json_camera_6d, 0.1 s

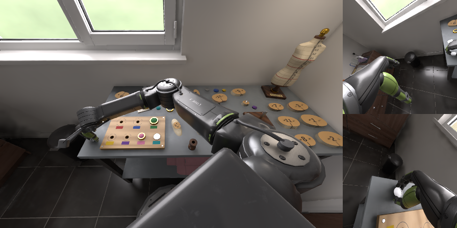R -386 119 564, -1 66 75, -91 -31 27, 25, tips 15 27 124, 24 67 125, 7 67 126, -10 40 60, -21 39 54. L -572 95 130, 0 65 76, 57 62 -53, 96, tips 15 12 123, 21 -106 124, 4 -106 125, -13 -107 122, -28 -104 102. Base. Head -35 49. Camera 522, 0 -65 -76
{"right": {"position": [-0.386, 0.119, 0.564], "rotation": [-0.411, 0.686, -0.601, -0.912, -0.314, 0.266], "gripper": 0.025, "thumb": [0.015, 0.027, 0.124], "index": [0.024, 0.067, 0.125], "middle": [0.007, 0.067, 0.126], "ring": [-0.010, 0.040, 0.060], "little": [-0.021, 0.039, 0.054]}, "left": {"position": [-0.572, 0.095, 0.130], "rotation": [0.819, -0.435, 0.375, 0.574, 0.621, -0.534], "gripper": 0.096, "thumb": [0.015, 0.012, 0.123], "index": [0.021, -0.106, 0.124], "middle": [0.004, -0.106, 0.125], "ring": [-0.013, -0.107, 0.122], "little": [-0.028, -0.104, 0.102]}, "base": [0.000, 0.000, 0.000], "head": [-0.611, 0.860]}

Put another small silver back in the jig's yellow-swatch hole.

{"right": {"position": [-0.386, 0.120, 0.564], "rotation": [-0.411, 0.685, -0.601, -0.912, -0.313, 0.266], "gripper": 0.010, "thumb": [0.016, 0.038, 0.122], "index": [0.023, 0.061, 0.124], "middle": [0.006, 0.061, 0.124], "ring": [-0.010, 0.041, 0.057], "little": [-0.021, 0.040, 0.052]}, "left": {"position": [-0.572, 0.095, 0.130], "rotation": [0.819, -0.435, 0.375, 0.574, 0.621, -0.534], "gripper": 0.096, "thumb": [0.015, 0.012, 0.123], "index": [0.021, -0.106, 0.124], "middle": [0.004, -0.106, 0.125], "ring": [-0.013, -0.107, 0.122], "little": [-0.028, -0.104, 0.102]}, "base": [0.000, 0.000, 0.000], "head": [-0.611, 0.860]}
